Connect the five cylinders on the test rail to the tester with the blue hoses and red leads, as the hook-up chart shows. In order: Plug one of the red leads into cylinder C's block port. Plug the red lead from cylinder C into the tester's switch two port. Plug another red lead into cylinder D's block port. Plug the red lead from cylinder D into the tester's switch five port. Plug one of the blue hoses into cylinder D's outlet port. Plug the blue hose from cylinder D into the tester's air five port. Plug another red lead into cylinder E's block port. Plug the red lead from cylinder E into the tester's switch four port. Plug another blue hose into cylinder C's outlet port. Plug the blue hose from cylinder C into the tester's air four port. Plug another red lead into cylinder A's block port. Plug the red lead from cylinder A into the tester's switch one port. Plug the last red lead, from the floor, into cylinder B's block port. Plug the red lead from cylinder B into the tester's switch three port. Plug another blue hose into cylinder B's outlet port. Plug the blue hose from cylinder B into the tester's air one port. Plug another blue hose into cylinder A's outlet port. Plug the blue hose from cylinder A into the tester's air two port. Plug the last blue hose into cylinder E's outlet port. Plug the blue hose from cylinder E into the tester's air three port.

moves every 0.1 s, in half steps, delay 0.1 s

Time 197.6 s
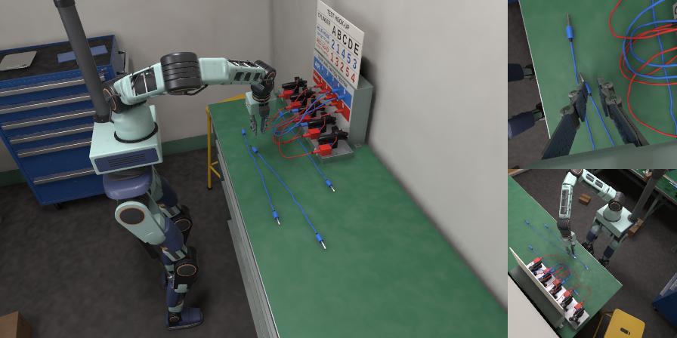C541 R492711545489596527593500538021e450608463

R486544488498488501500
R498524497500496500500
hold
hold
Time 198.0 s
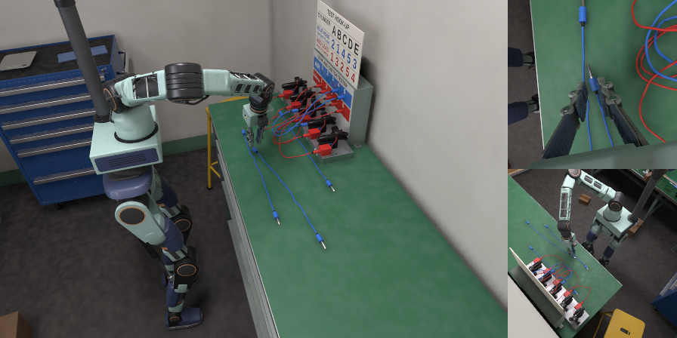C541 R490717544487596526590500543021e451612462

hold
R503522501498496501500
R504542500498490501500
R504544500e518534503
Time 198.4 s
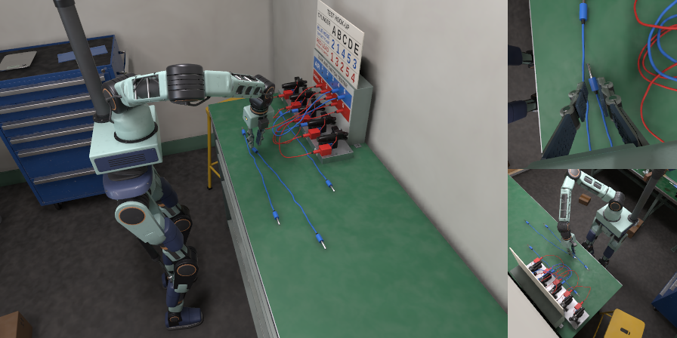C541 R491721544486596525589501546021e454615463

R500534500
R499518498
R500506500
hold
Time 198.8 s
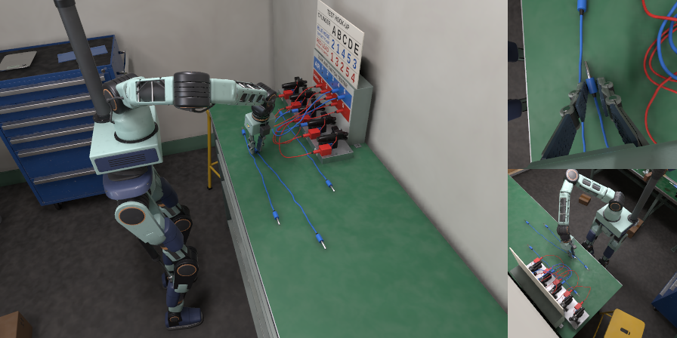C541 R491726544486596525588501547020e455618463

R500500500500498500480
hold
hold
hold
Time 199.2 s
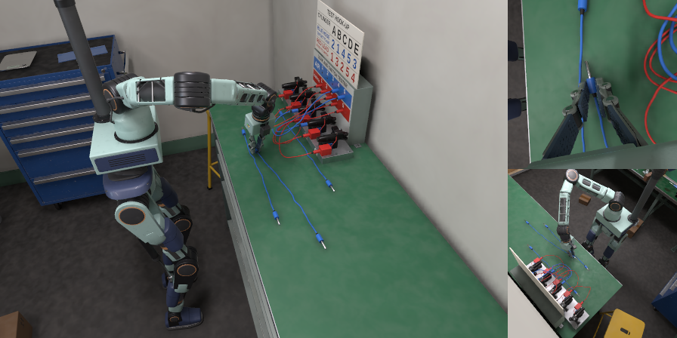C541 R491726544485596525588501548014e455618463

hold
hold
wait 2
R500476500500502500500
R501454506500506500500
